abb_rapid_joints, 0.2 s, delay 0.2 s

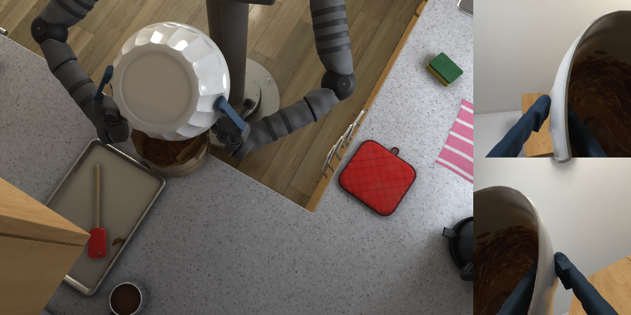R joints 58 46 -79 90 -87 -129 -2, 464 -218 1224, -26 24 94, -2 -97 24, 5. L joints 60 23 -83 82 -92 -110 -7, 511 34 1223, -10 -23 97, -29 -92 -25, 6. Camera 883 115 2120, -26 -2 -97, -10 100 0
T_ROB_R: MoveAbsJ [58.0,46.0,-79.2,90.2,-87.2,-128.7,-2.4], vmax, fine, tool0;
T_ROB_R: g_MoveTo 5.0;
T_ROB_L: MoveAbsJ [60.5,23.4,-83.4,82.3,-92.4,-109.8,-7.4], vmax, fine, tool0;
T_ROB_L: g_MoveTo 5.6;

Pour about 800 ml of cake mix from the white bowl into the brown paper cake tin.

T_ROB_R: MoveAbsJ [59.0,45.5,-78.9,89.0,-88.7,-130.7,-0.7], vmax, fine, tool0;
T_ROB_R: g_MoveTo 0.0;
T_ROB_L: MoveAbsJ [60.8,22.5,-82.9,81.5,-93.5,-111.8,-4.8], vmax, fine, tool0;
T_ROB_L: g_MoveTo 0.1;
